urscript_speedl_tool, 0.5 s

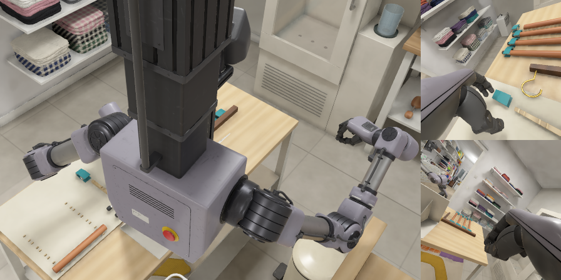R 491 1089 1058, -30 87 39, -53 -50 69, 0, tips 14 40 124, 21 50 125, 5 50 124, -12 41 60, -27 39 55. L -281 1351 1269, 12 99 -11, 29 -14 -95, 58, tips 15 -10 125, 24 -83 126, 5 -83 125, -11 -40 66, -27 -38 59. Base. Camera 2231, 4 73 69, 100 -5 0

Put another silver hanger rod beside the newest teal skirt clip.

speedl(in_tool([0.000, 0.000, 0.000, 0.00, 0.00, 0.00]), a=5) # right
rq_move(255) # right
set_thumb([0.000, 0.000, 0.000]) # right
set_index([0.000, 0.000, 0.000]) # right
set_middle([0.000, 0.000, 0.000]) # right
set_ring([0.000, 0.000, 0.000]) # right
set_little([0.000, 0.000, 0.000]) # right
speedl(in_tool([0.000, 0.000, 0.000, 0.00, 0.00, 0.00]), a=5) # left
rq_move(100) # left
set_thumb([0.000, 0.000, 0.000]) # left
set_index([0.000, 0.000, 0.000]) # left
set_middle([0.000, 0.000, 0.000]) # left
set_ring([0.000, 0.000, 0.000]) # left
set_little([0.000, 0.000, 0.000]) # left
set_base([-0.012, -0.065, 0.132])
